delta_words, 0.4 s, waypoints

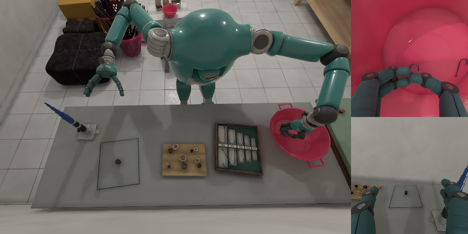R -323 581 404, 4 14 -99, -99 -12 -6, 126, tips 0 -75 146, 12 74 147, -12 74 147. L 585 799 280, -2 100 0, 87 2 -49, 0, tips 0 8 128, 12 -6 130, -12 -6 130. Base. Camera 1567, -1 90 44, 100 1 0

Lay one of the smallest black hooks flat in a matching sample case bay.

R right 0 tipaway 0i500500500m500500500 L left 10 up 10 near 5 ccw 5t500499499i500500500m500502499 B500500500
